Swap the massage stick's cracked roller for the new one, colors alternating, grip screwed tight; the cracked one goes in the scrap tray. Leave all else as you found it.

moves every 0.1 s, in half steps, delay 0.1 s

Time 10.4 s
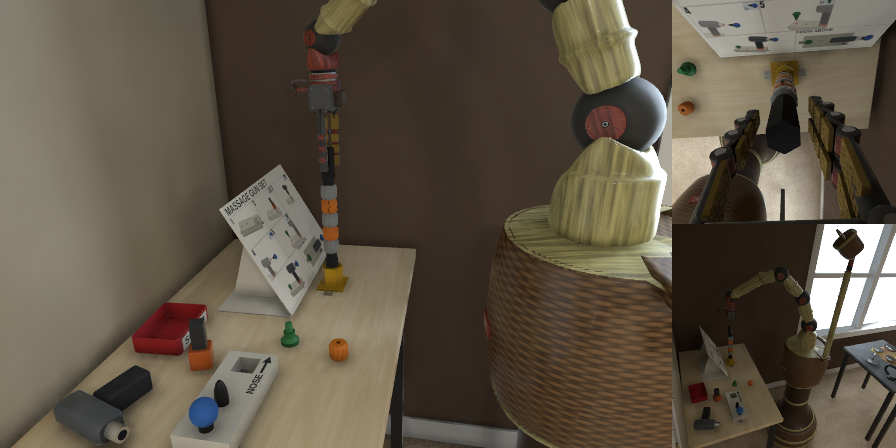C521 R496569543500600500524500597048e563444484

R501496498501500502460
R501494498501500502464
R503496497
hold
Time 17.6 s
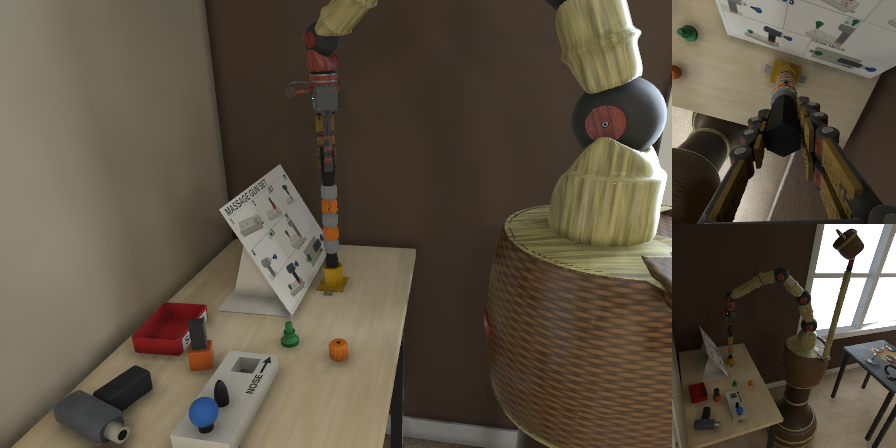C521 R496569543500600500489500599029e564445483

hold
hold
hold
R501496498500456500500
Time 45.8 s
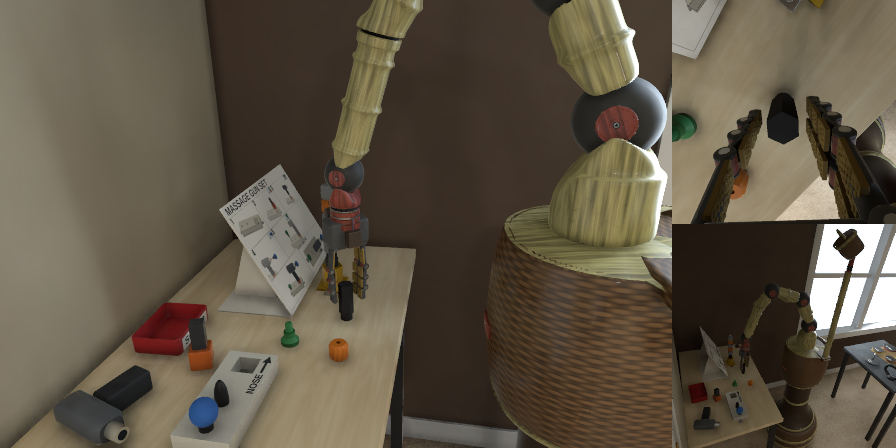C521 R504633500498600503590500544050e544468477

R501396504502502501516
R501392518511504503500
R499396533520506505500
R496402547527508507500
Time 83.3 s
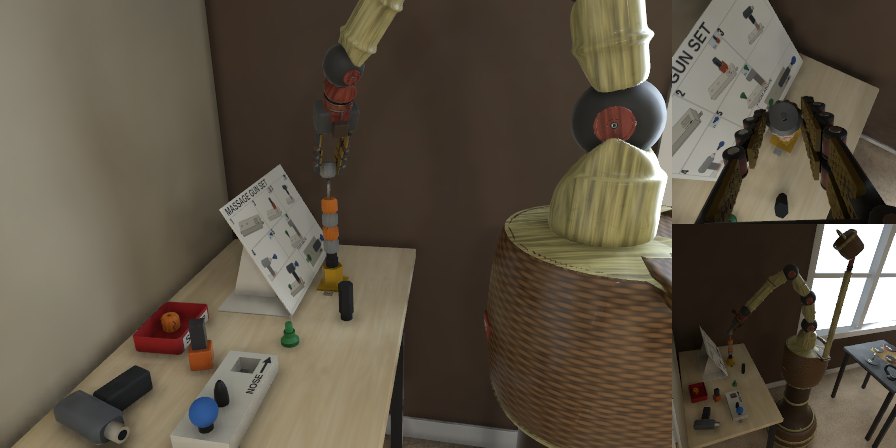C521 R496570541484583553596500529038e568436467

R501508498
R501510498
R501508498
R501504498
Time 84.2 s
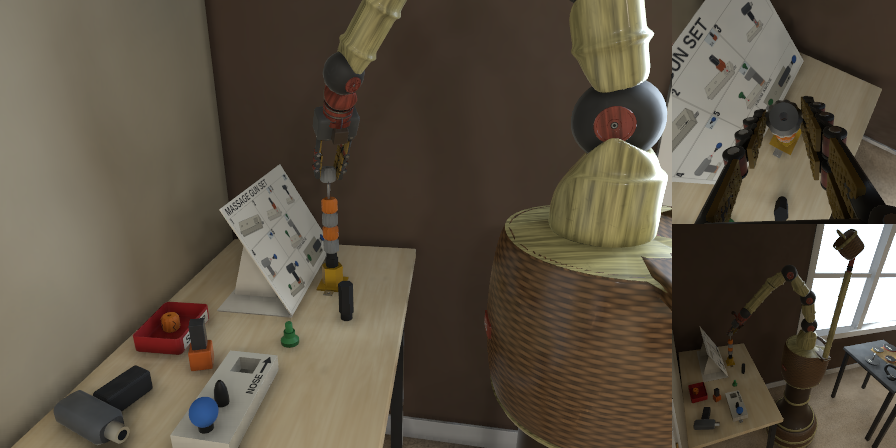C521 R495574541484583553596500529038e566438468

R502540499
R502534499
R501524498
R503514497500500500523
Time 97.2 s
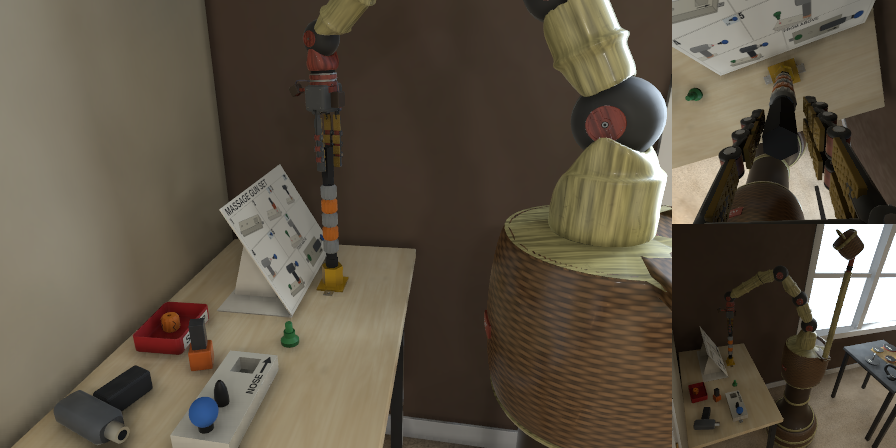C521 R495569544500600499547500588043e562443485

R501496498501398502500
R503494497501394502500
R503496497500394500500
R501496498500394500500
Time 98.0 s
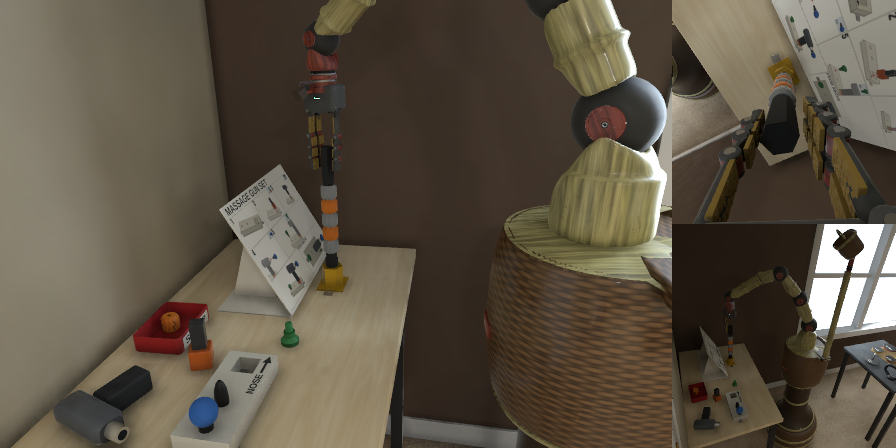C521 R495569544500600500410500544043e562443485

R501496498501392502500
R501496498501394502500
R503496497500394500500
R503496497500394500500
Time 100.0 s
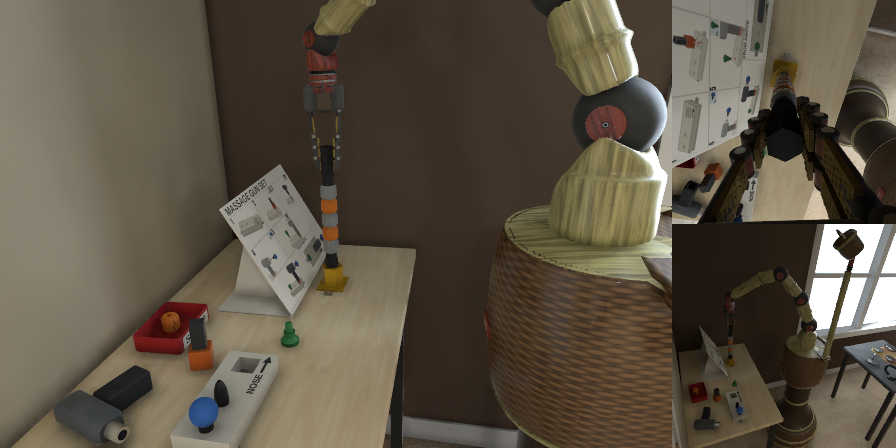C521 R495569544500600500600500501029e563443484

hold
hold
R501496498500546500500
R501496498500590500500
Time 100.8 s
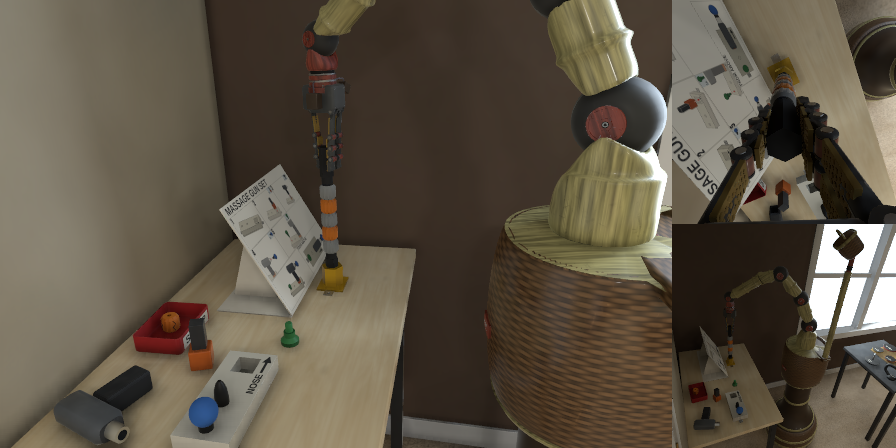C521 R495569544501600500568500427028e562444485

R501498498502608499500
R501498498502608499500
R501498498502606499500
R503498497502606499500
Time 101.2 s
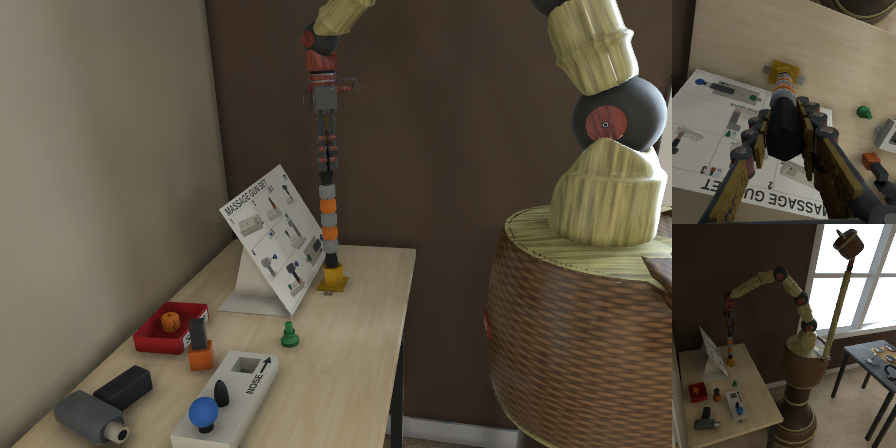C521 R495569544501600500494500400028e562444485

R503498497502606499500
R502498499502606499500
R502498499502606499500
R501498498502606499500
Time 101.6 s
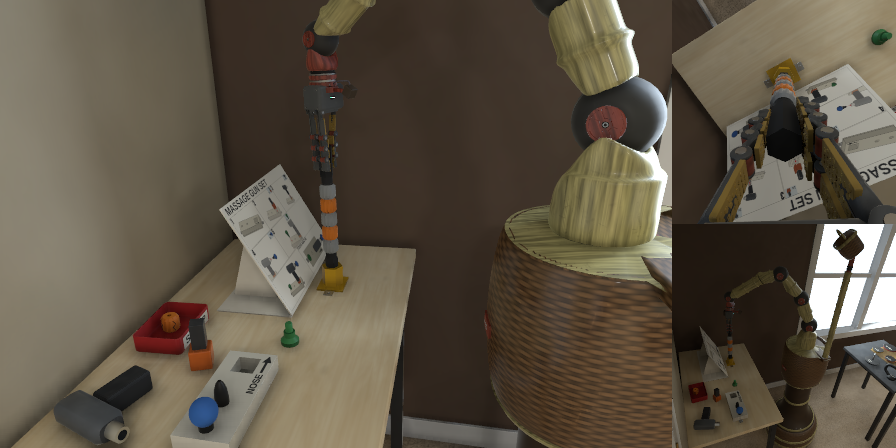C521 R495569544500600499424500435028e562444485

R501498498502606499500
R501498498502608499500
R503498497502608499500
R503498497501606498500
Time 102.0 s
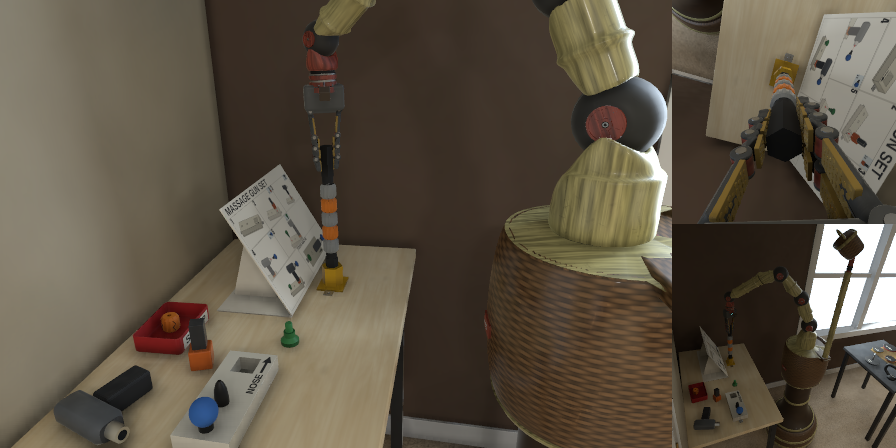C521 R495569544500600499401500511028e563444484

R504498499501606498500
R501498498501606498500
R503498497501606498500
R503498497501606498500
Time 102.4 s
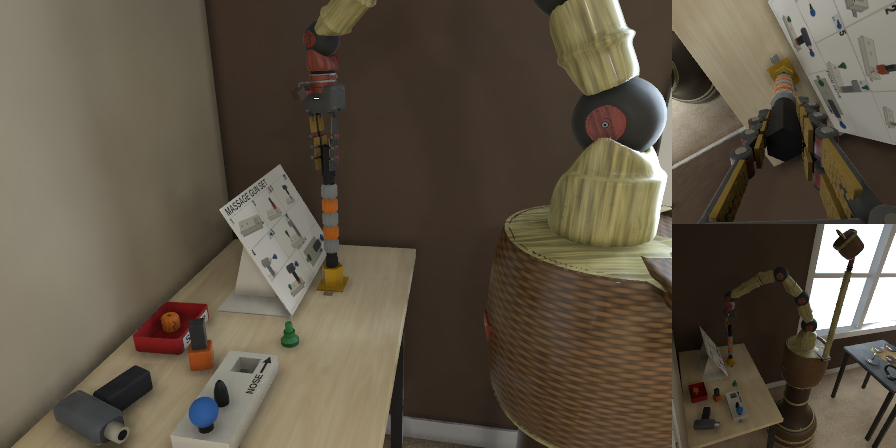C521 R495569544500600500438500579028e563444484

R503498497499606498500
R501498498499606498500
R501498498499608498500
R501496498499600498515
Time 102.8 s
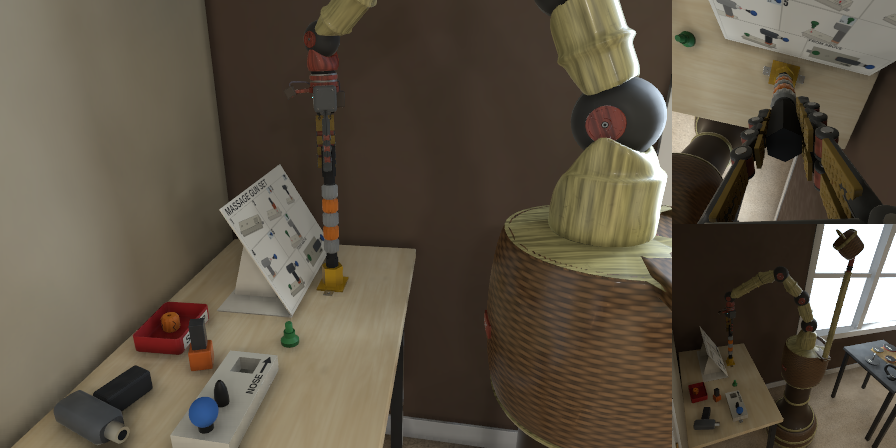C521 R495569544500600500514500599028e563444484

R503496495499562498500
R503496495500522500500
hold
hold
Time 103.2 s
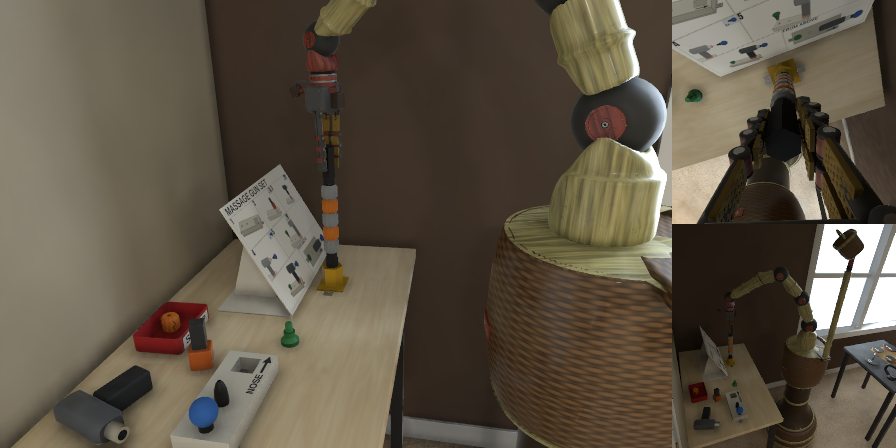C521 R495569543500600500550500587037e563444484

hold
R501496498500492500500
R501496498500456500500
R501496498500416500500
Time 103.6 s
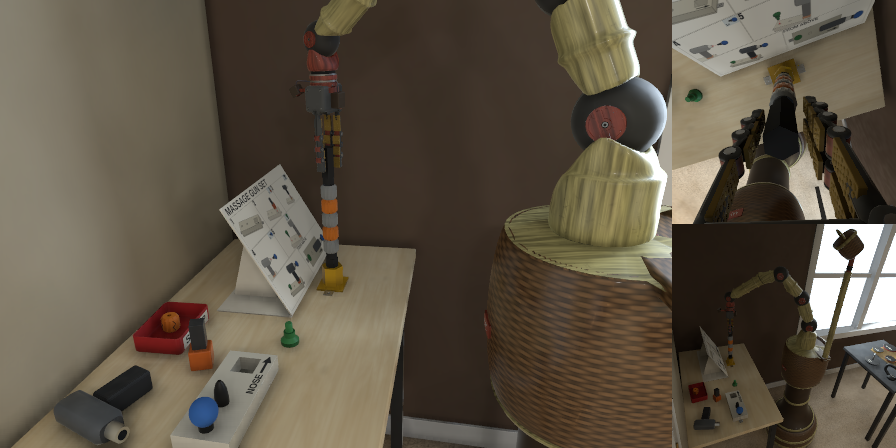C521 R495569544500600500548500588043e563444484

R501498498500396500500
R501498498501394502500
R503496497499394502500
R503496497498394501500
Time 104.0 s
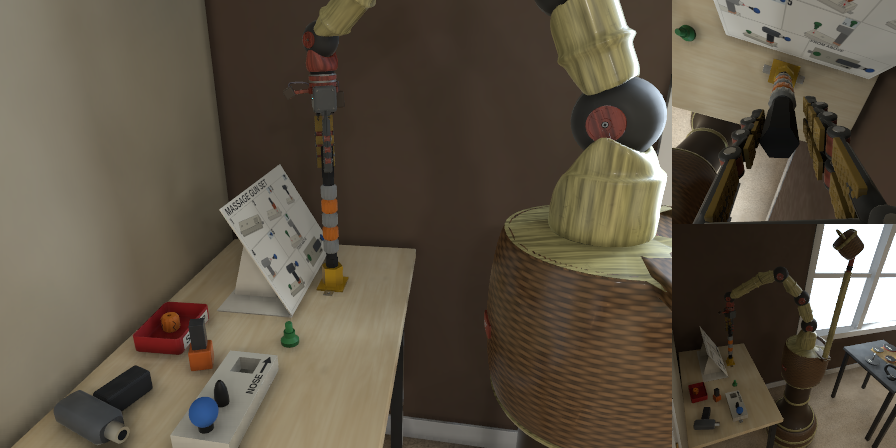C521 R495569544500600500470500595043e563444484

R501496498500394500500
R501496498501394502500
R501496498501392502500
R503496497500392500500
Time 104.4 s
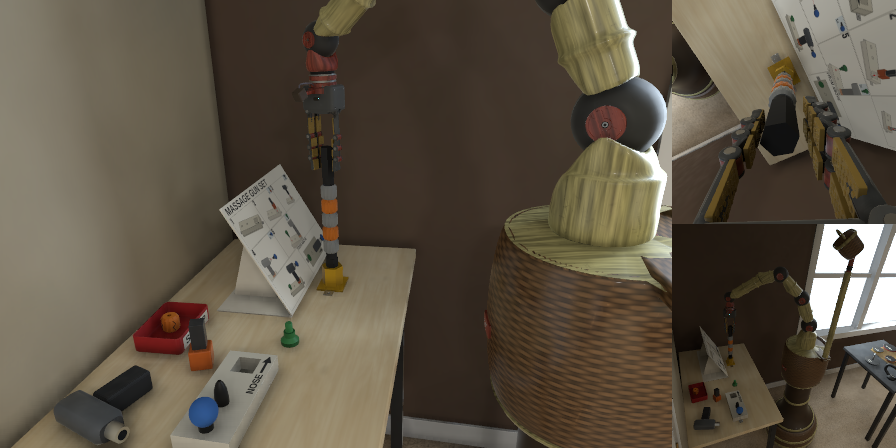C521 R495569544500600500410500544043e563444484

R503496497500394500500
R501496498499394502500
R501496498499394502500
R502496499500394500500
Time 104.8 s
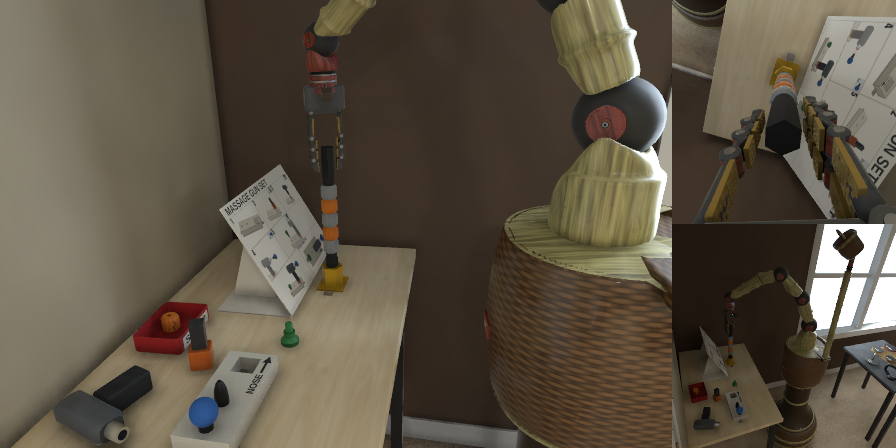C521 R495569543500600500406500465043e563444484

R502496499500394500500
R501496498501394502500
R501496498501394502500
R503496497501394502500
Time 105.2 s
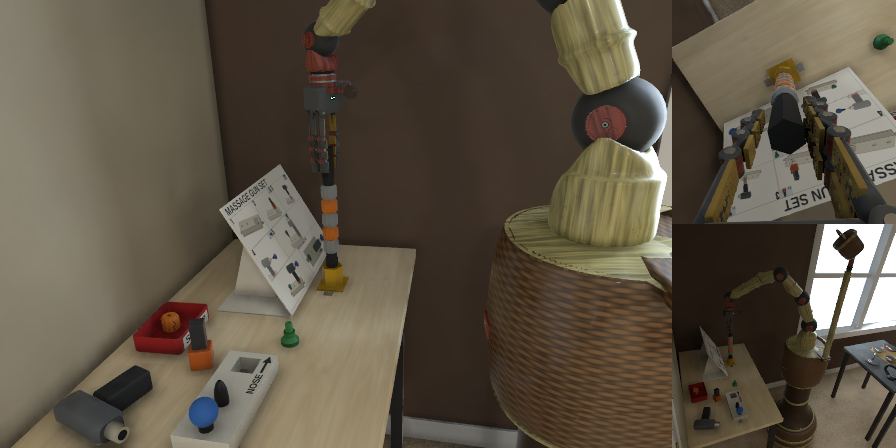C521 R495569544500600500460500408043e563444484

R503496497500394500500
R501496498500394500500
R501498496501394502500
R501498496499394502500
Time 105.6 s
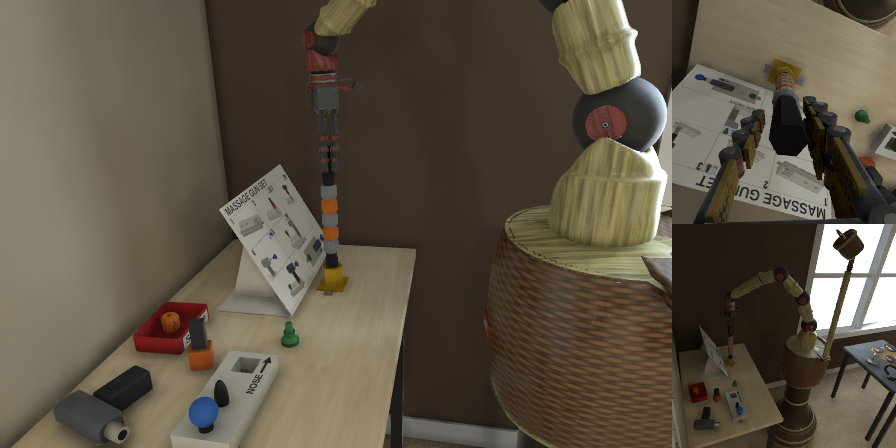C521 R495569544500600500538500408043e563444484

R501496498500394500500
R502496499500394500460
R503496497501394502460
R503496497501400502460
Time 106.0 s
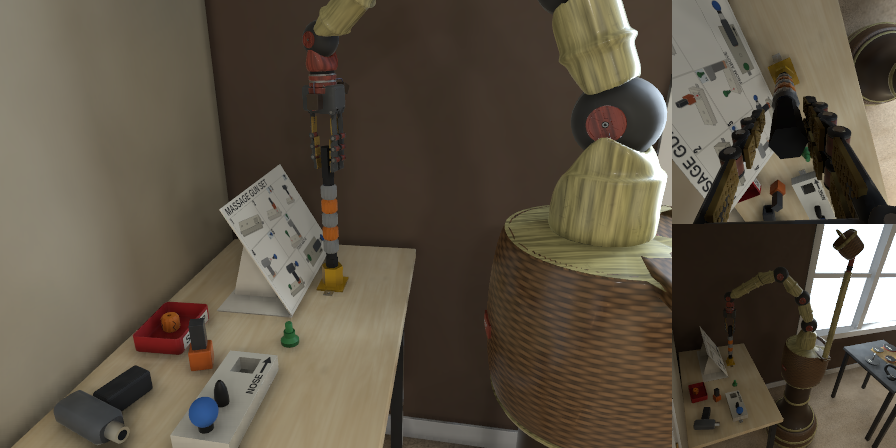C521 R495569544500600500593500463043e563445484

R503496497500438500500
R501496498500478500500
R499496498500498500460
hold
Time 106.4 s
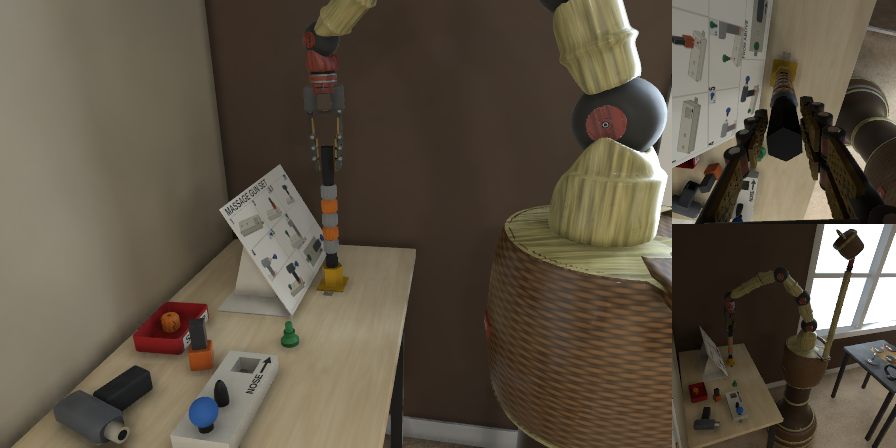C521 R495569544500600500600500501030e563445484

hold
hold
R503496497500544500500
R503496497500588500500
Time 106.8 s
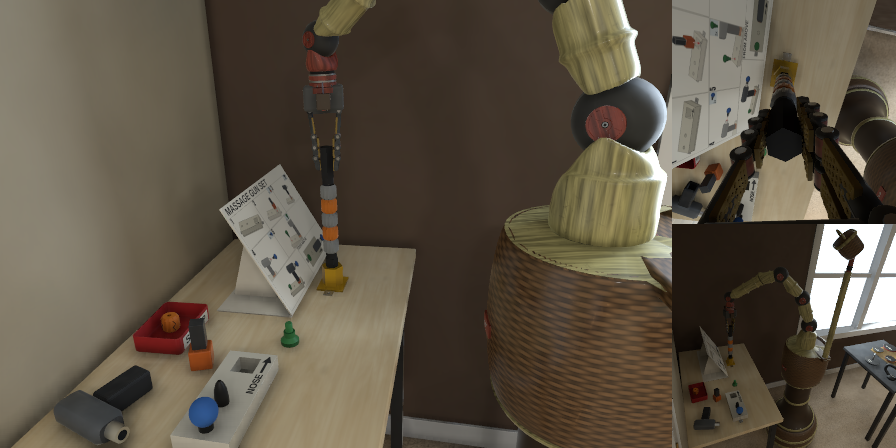C521 R495569544500600500600500500029e563445484

R501496498500606500500
R501496498500606500500
R501496498500606500500
R501496498502606499500
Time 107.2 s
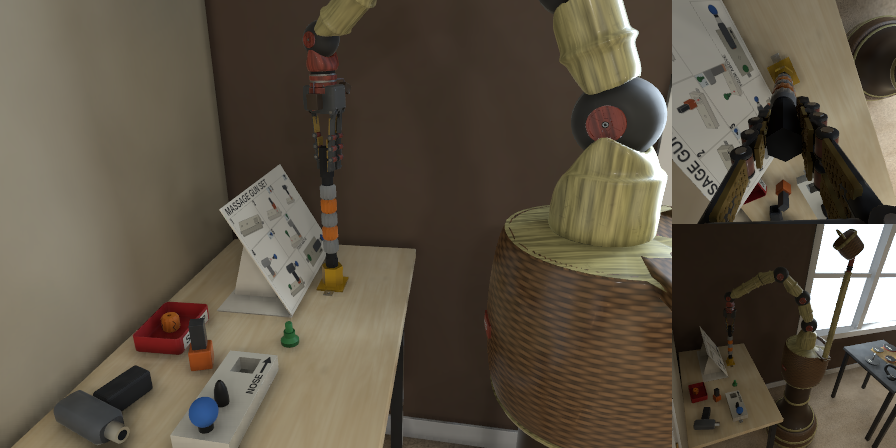C521 R495569544500600500568500427028e563445484

R501496498502606499500
R501496498502606499500
R501496498502606499500
R501496498502606499500
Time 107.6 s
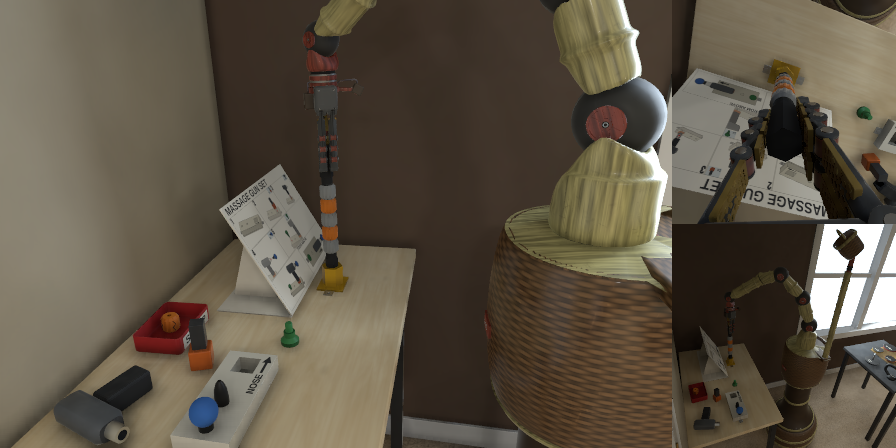C521 R495569543500600500494500400028e563445484

R501496498502608499500
R502496499502608499500
R502498499502606499500
R501498498502606499500
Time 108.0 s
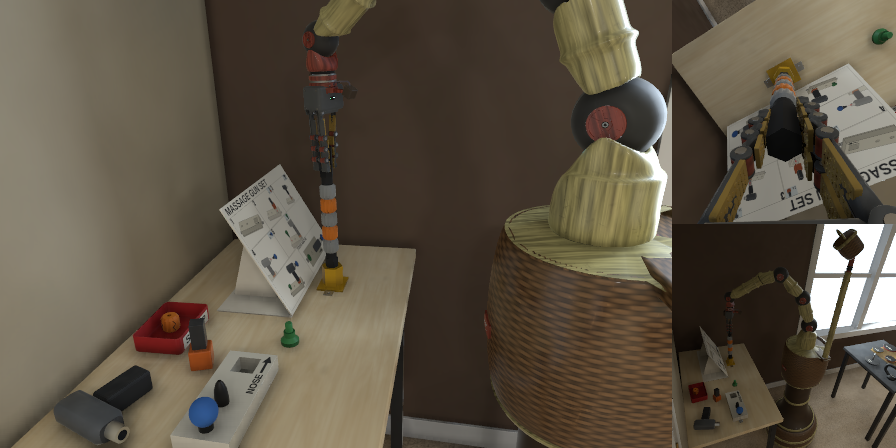C521 R495569544500600500424500435028e563445484

R503498497502606499500
R503496497502606499500
R504496499502606499500
R501498498501606498500
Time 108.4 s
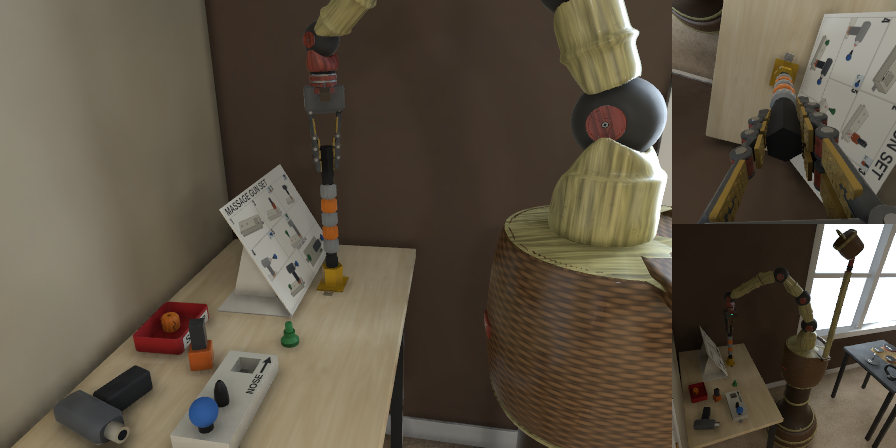C521 R495569544500600500400500510028e563445484

R501498498501606498500
R503496497501606498500
R503496497500606500500
R503496497499606498500
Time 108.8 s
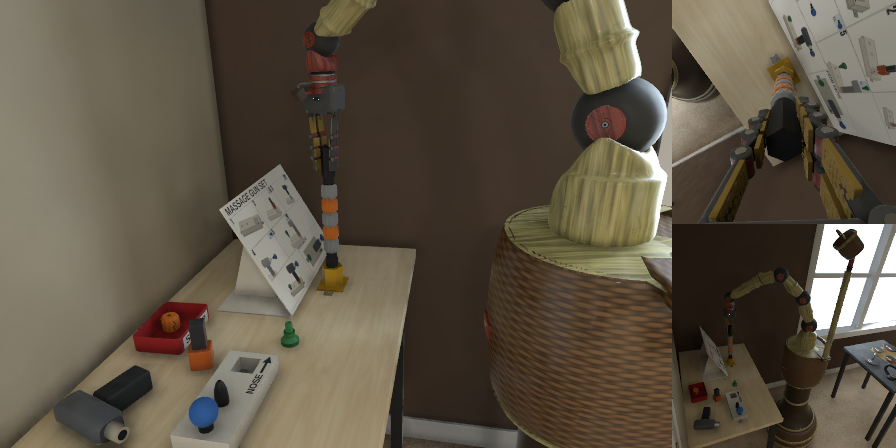C521 R495569544500600500438500578028e563445484

R501496498499608498500
R501496498499608498500
R501496498499606498500
R501496498499598498515
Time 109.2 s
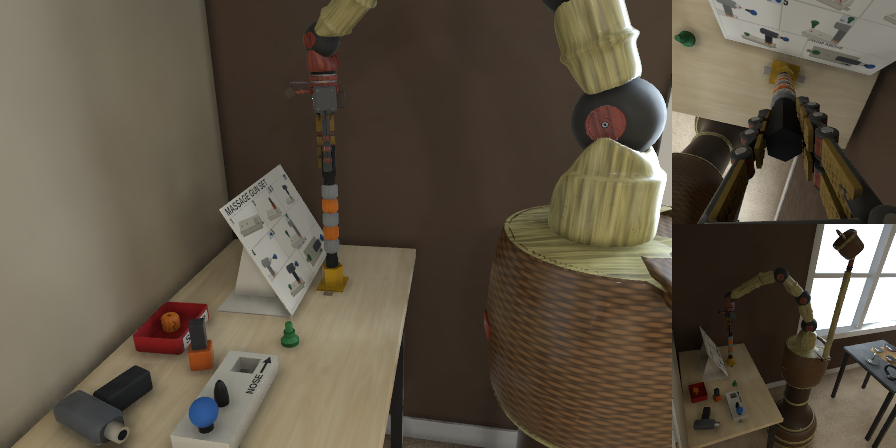C521 R495569544500600500514500599028e563445484

R501496496500562500500
R503496495500522500500
hold
R501496498
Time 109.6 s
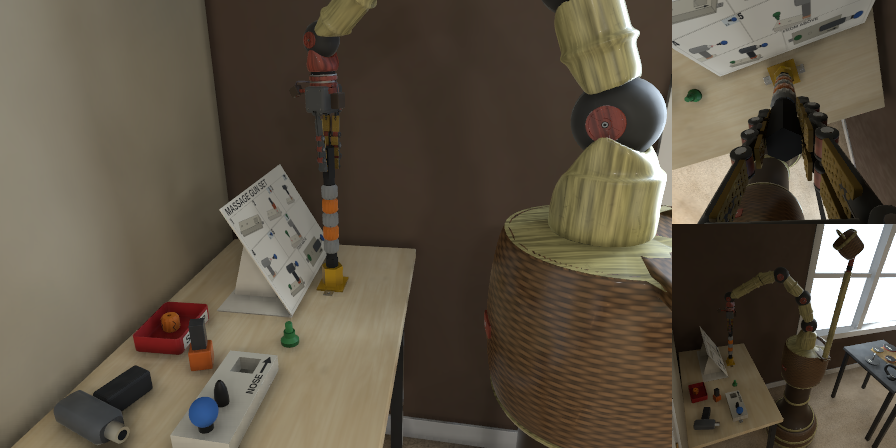C521 R495569544500600500549500587028e563445484

hold
hold
hold
R501496498500492500500
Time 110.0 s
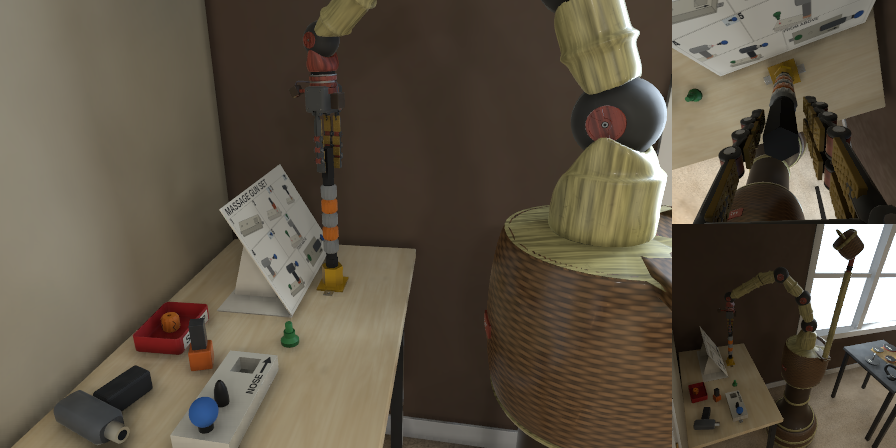C521 R495569544500600500549500587044e563445484

R501496498500456500500
R503496497501416502500
R503496497501396502500
R503496497500394500500
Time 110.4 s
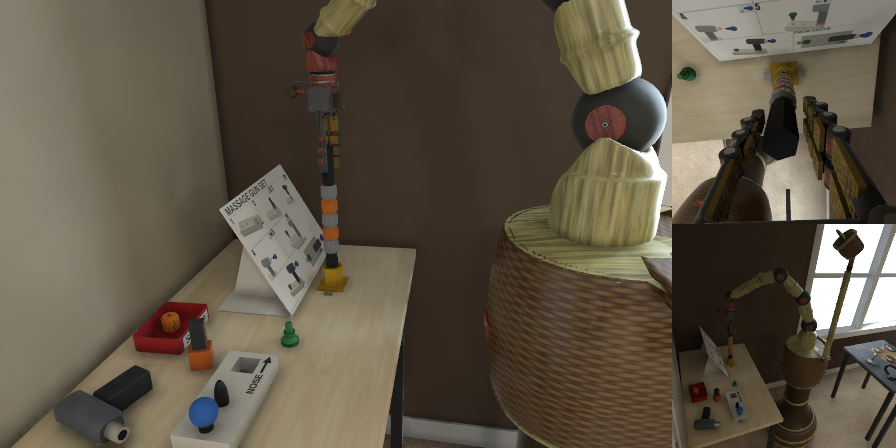C521 R495569544500600500509500600043e563445484

R501496498500394500500
R501498498499394502500
R501496498499394502500
R503496497500394500500
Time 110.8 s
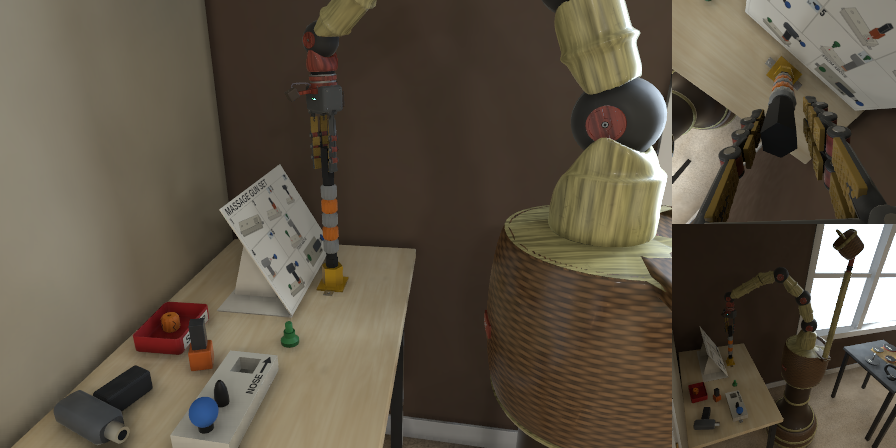C521 R495569544500600499434500575043e563445484

R503496497500394500500
R501496498501394502500
R501496498501394502500
R503498497500394500500
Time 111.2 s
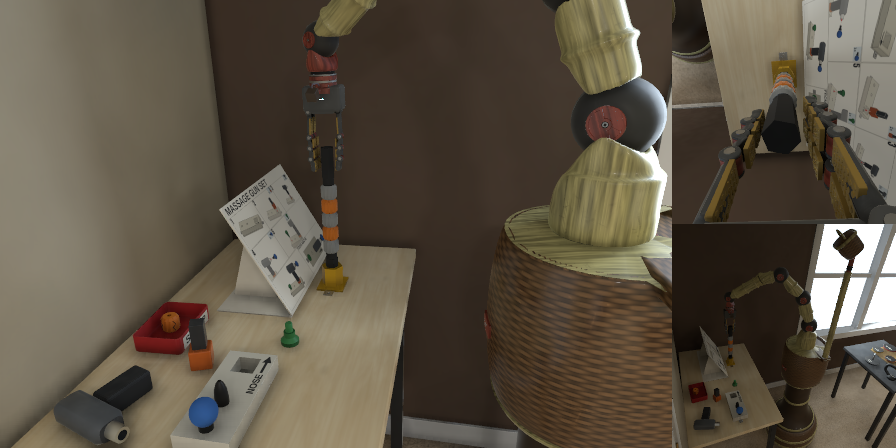C521 R495569544500600500400500505044e563445484

R501498498500394500500
R501496498498394501500
R501496498498394501500
R503496497501392502500
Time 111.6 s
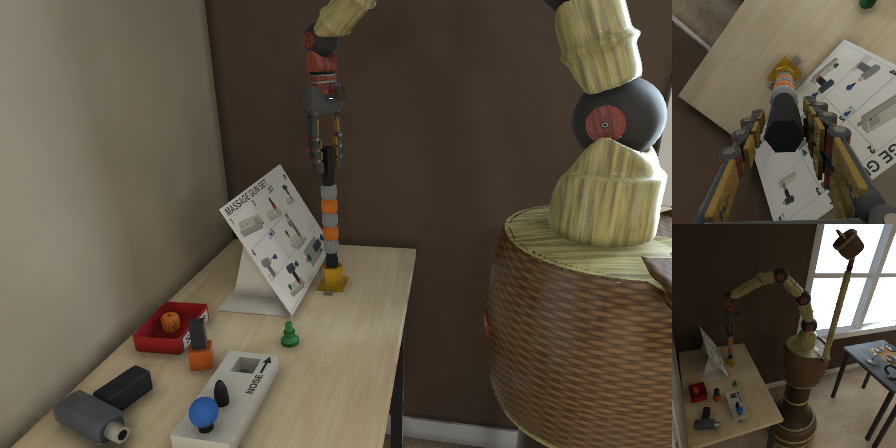C521 R495569544500600500427500431044e563445484

R503496497501392502500
R503496497501394502500
R501498498500394500500
R501498498500394500500
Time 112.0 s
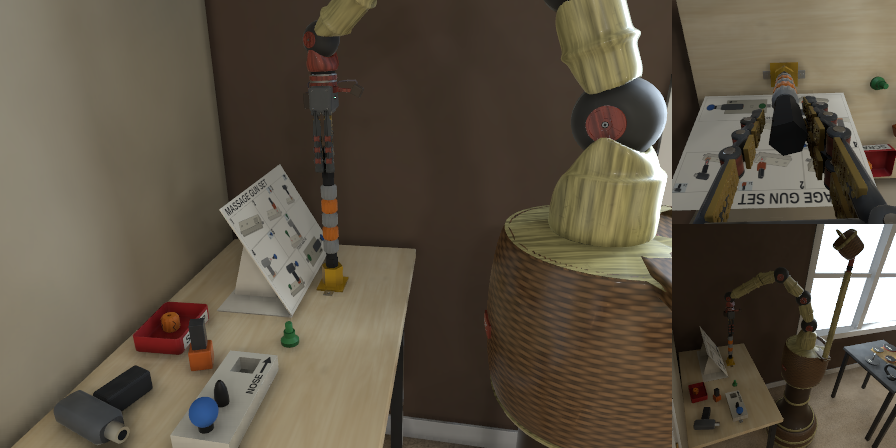C521 R495569544500600500500500400044e563445484

R501496498501394502500
R501496498499394502500
R501496498500394500500
R501496498500394500460
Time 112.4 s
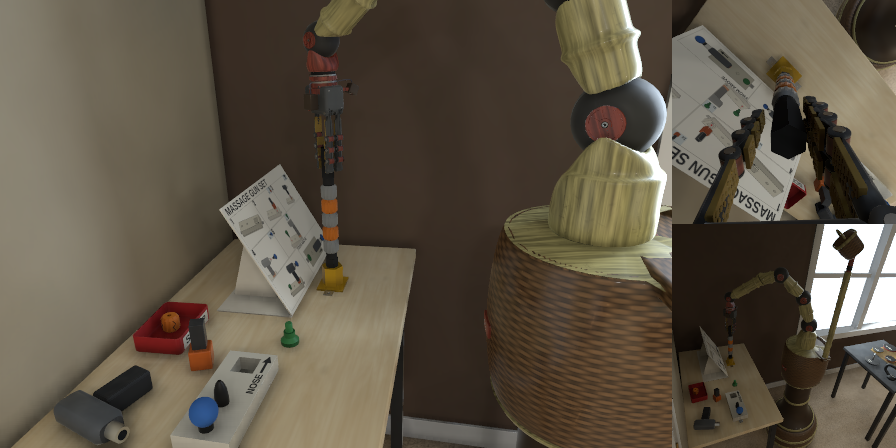C521 R495569544500600500572500431044e563446484

R501496498501394502460
R503496497499402502460
R503496497500438500500
R501496498500478500500
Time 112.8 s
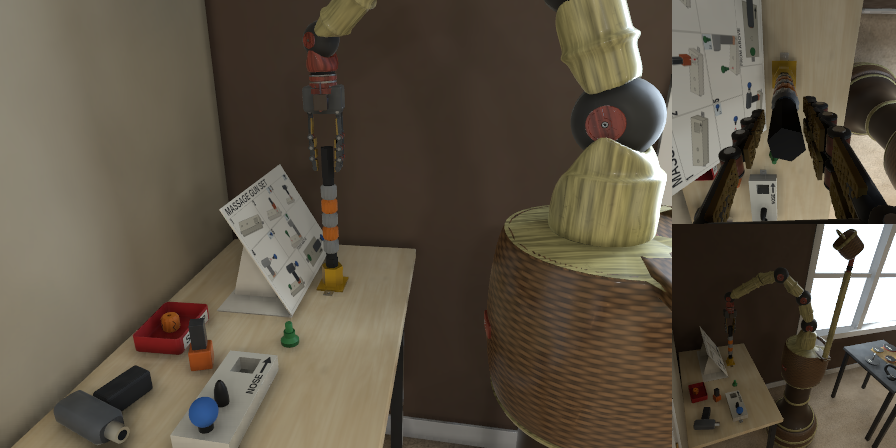C521 R495569544500600500600500497042e563445484

R501496498500496500460
hold
Re488488507
Re488488507
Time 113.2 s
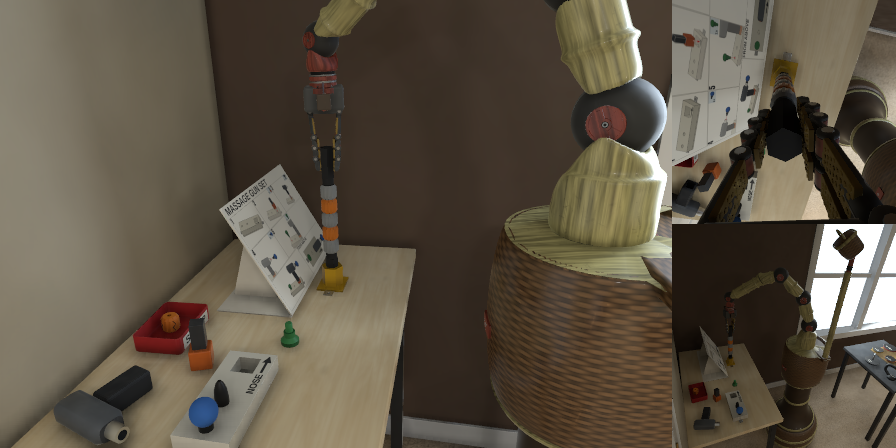C521 R495569544500600500600500502029e563446484

Re488488507
Re488488507
Re488488507
Re488488507
Re488488507
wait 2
R501496498500546500500
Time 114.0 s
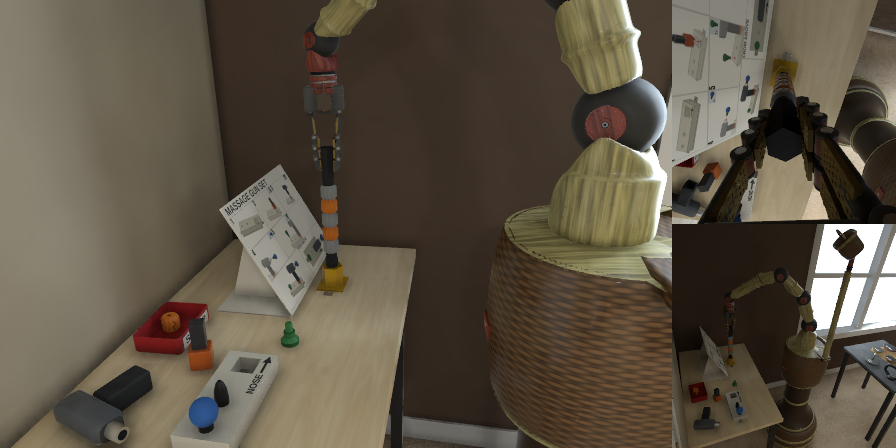C521 R495569544500600500600500501028e563446484

R501496498502590499500
R501496498502606499500
R501496498502606499500
R501496498502606499500
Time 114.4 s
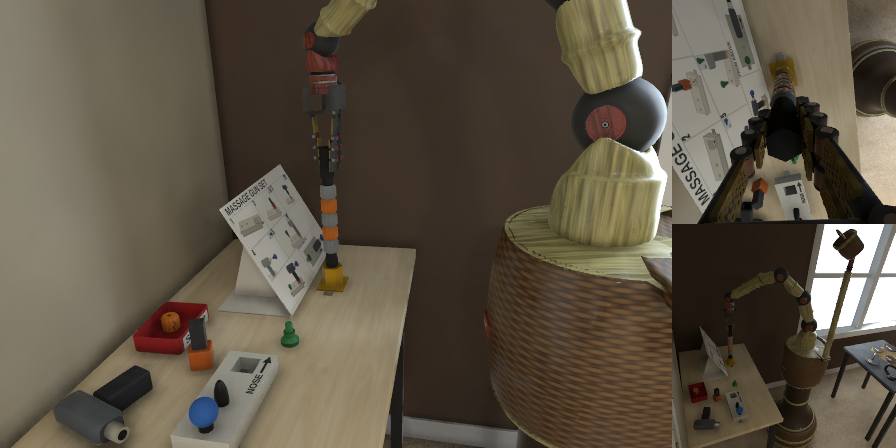C521 R495569544500600500581500442028e563446484

R501496498502606499500
R501496498502608499500
R501496498502608499500
R501496498502606499500
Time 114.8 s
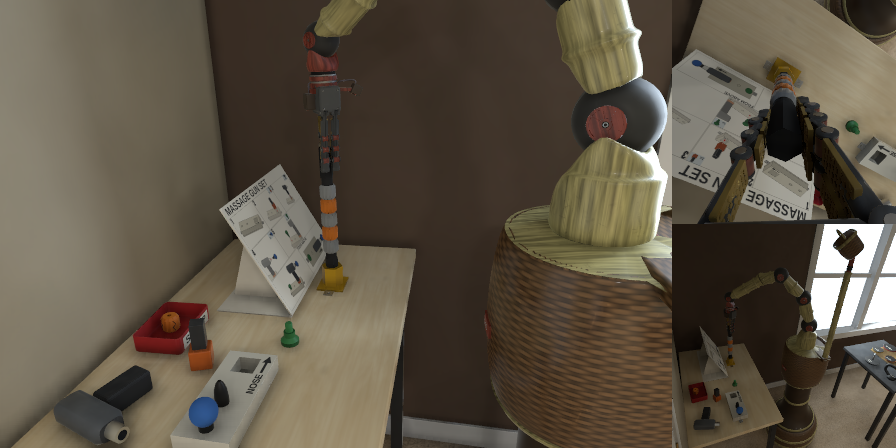C521 R495569543500600500514500401028e563446484

R502496499502606499500
R502496499502606499500
R501496498501606498500
R501496498501608498500
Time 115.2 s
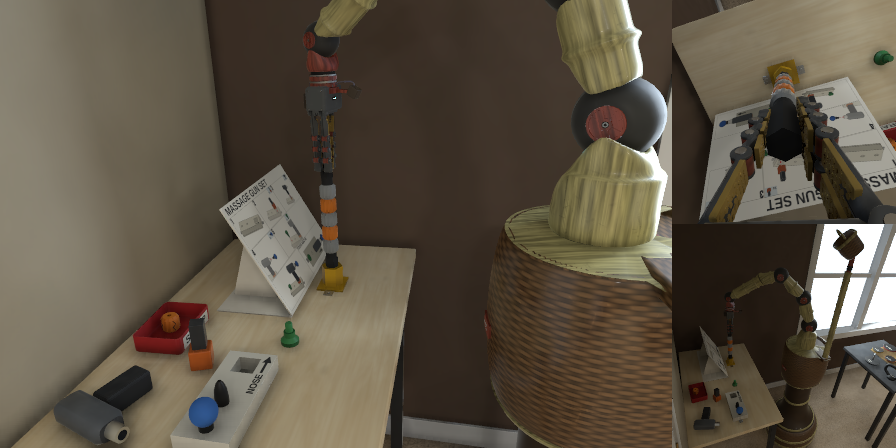C521 R495569544500600500439500421028e563446484

R503496497502608499500
R503496497502606499500
R503496497499606498500
R502496499499606498500
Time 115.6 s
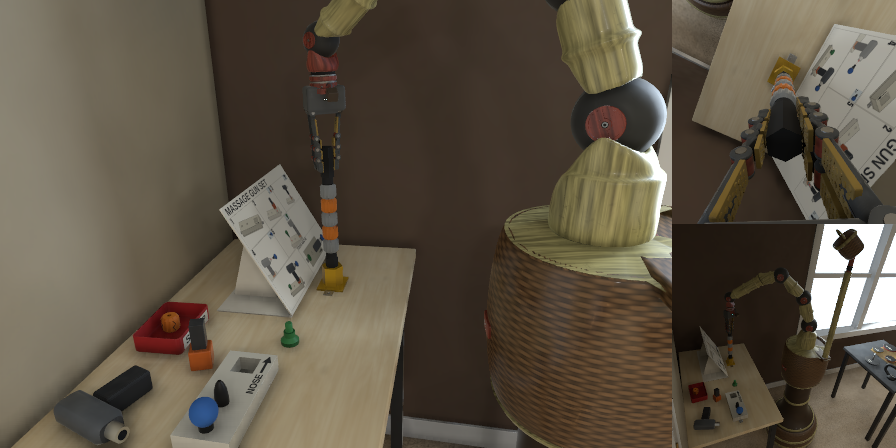C521 R495569543500600500401500490028e563446484

R501496498501606498500
R503496497501608498500
R503496497500608500500
R503496497500606500500
